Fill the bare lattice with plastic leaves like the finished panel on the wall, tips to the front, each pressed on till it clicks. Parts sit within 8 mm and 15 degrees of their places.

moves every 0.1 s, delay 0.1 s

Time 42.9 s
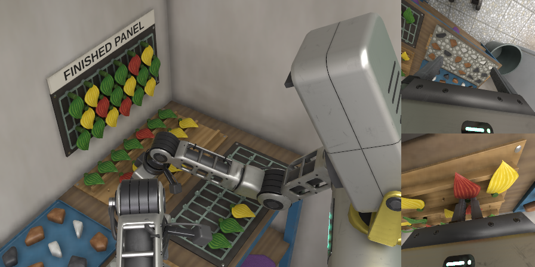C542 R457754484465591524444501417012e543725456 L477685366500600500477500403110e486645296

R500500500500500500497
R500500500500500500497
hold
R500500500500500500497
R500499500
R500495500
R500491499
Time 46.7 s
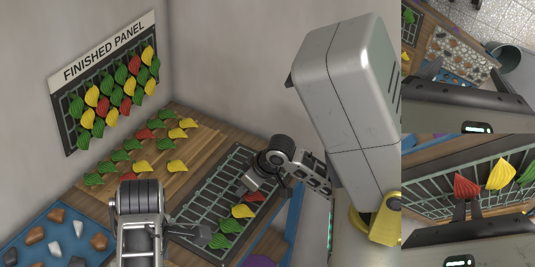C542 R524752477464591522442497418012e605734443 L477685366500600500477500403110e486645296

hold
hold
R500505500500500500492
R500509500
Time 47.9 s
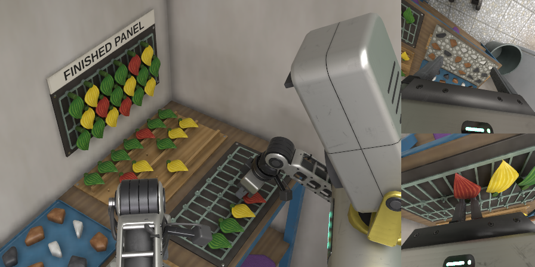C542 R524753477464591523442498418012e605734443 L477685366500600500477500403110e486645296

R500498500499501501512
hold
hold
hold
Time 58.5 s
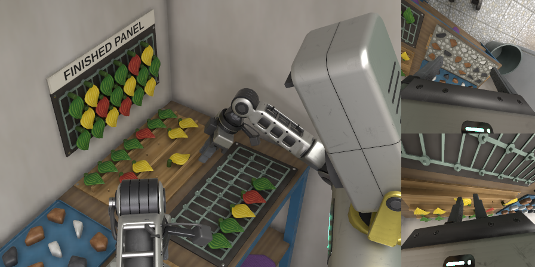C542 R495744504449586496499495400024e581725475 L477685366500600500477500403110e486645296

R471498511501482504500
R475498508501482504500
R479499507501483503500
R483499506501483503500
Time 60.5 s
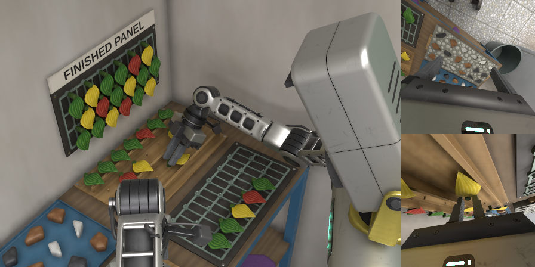C542 R473753506450581469552499415020e559716481 L477685366500600500477500403110e486645296

R498503499
R499500499500500500496
hold
R500500500500500500497
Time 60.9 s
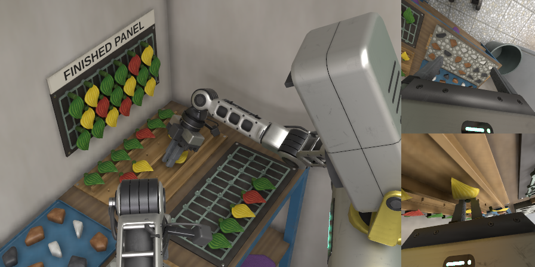C542 R473753506450581469552499415012e559716481 L477685366500600500477500403110e486645296

hold
R500500500500500500497
R500500500500500500497
hold
R500500500500500500497
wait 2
R500495500
R500491500
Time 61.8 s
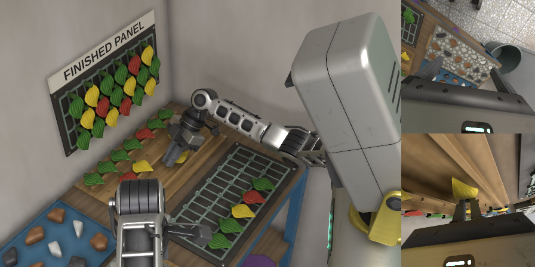C542 R473753505450581469552499415011e559716481 L477685366500600500477500403110e486645296

R501491500
R503493498500500500506
R506491497
R508488496
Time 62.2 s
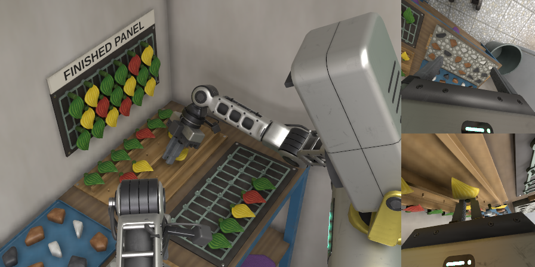C542 R474750505450581469552499415012e560716482 L477685366500600500477500403110e486645296

R512485494
R517485493
R523487494499501500500
R527491495499504500500
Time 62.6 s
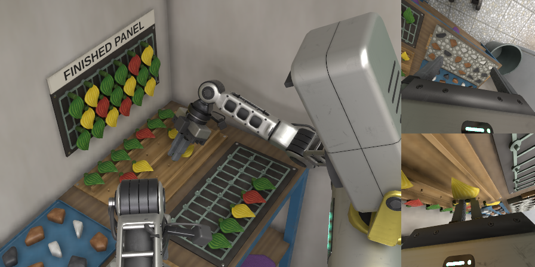C542 R480743502450581469552499414012e568717482 L477685366500600500477500403110e486645296

R529496497500510499500e530512492
R529500499500515499500
R529501500499518498500
R530501500499518498500
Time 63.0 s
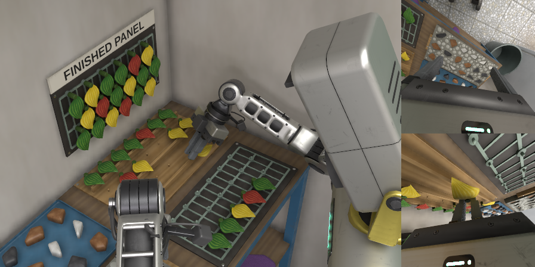C542 R492742501446581478536499407012e581722478 L477685366500600500477500403110e486645296

R530501499500518498500
R530501500500518498500
R530501500500518498500
R530502500500518498500
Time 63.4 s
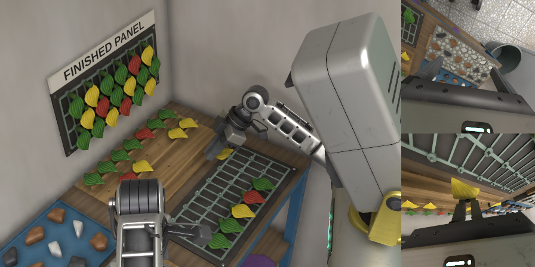C542 R505742501444583493510498401012e594726470 L477685366500600500477500403110e486645296

R530501500500518498500
R531501500500518498500e518508475
R531501500500518498500e517507474
R531501500500518498500
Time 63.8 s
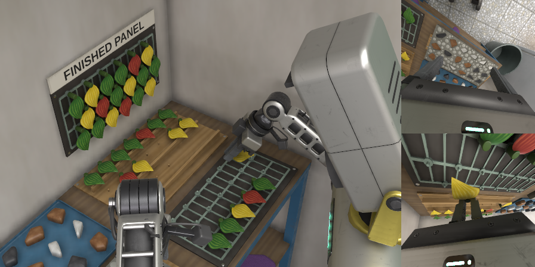C542 R519742501446584508482498402012e602729460 L477685366500600500477500403110e486645296

R530501500500518498500
R530502499500518498500
R528502499500519498500
R525504500500518498500
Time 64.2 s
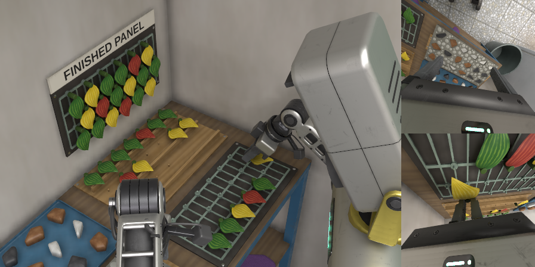C542 R532743501453585521457499410012e609731449 L477685366500600500477500403110e486645296

R519508501500516498500
R514511501500513499500
R508511500500508499500
R503511499
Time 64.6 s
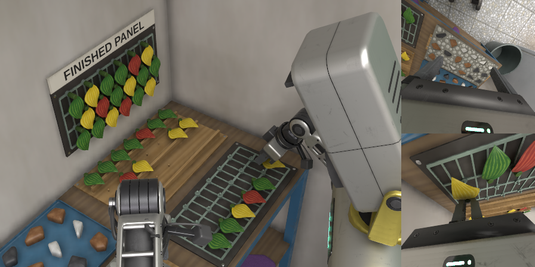C542 R539746501460586531438499422012e610731441 L477685366500600500477500403110e486645296

R500509500
R500506500
hold
hold
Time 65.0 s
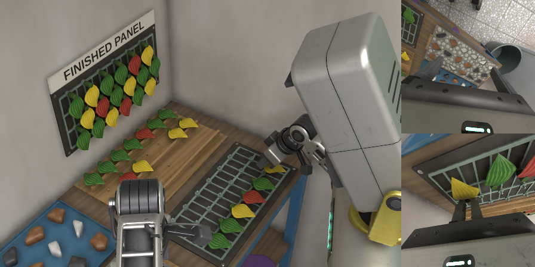C542 R540749501461586532437500422012e611732440 L477685366500600500477500403110e486645296

hold
R500501499
R500502499
R500505499
R500506499
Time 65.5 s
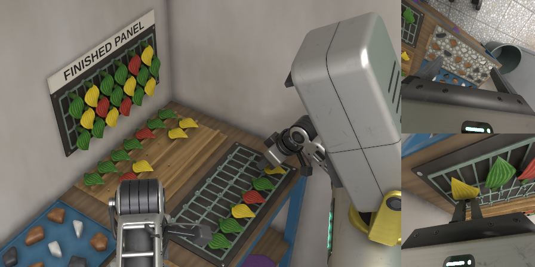C542 R540750500461586532437500422012e611732439 L477685366500600500477500403110e486645296

R500505500
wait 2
R500504500
R499502500
R500502501
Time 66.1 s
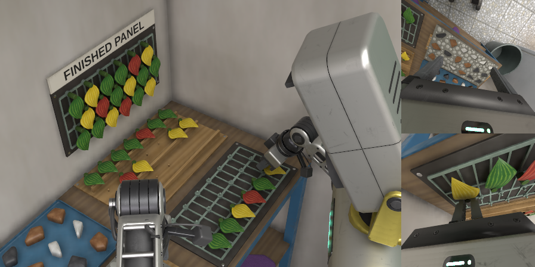C542 R540750500461586532437500422012e611732439 L477685366500600500477500403110e486645296

R501502501
R502502500
R502502499
R501502498
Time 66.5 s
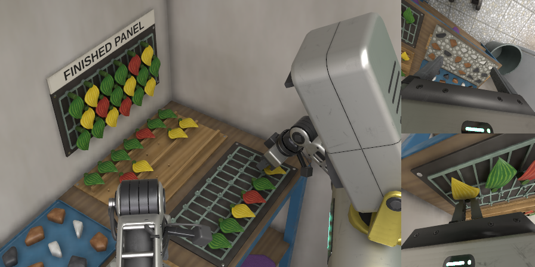C542 R540750500461586532437500422012e611731439 L477685366500600500477500403110e486645296

R500502498
R499501499
R498500500
R499501501
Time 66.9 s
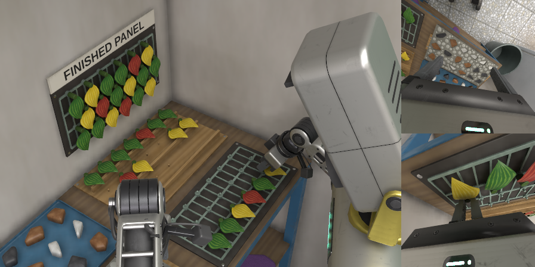C542 R540751500461586532437500422012e611732439 L477685366500600500477500403110e486645296

R500502501
R500502501
hold
hold
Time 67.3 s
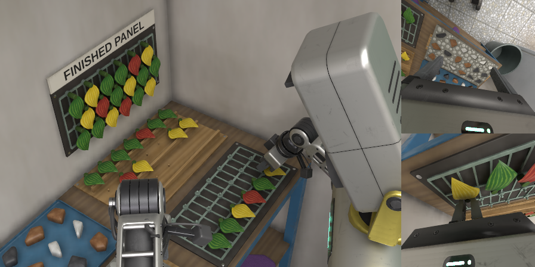C542 R540752500461587531437500422012e611731439 L477685366500600500477500403110e486645296

hold
R500505501500500501492
R500509501
R500511500
R499511501
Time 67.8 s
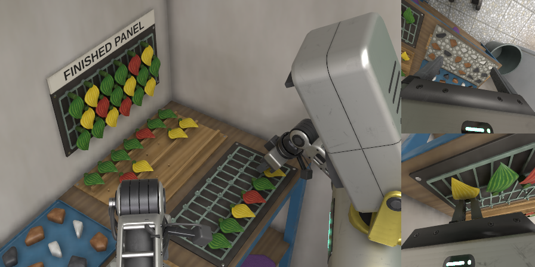C542 R540753500460586532437499422012e612731437 L477685366500600500477500403110e486645296

R499506501
R499500501
R499499501
hold
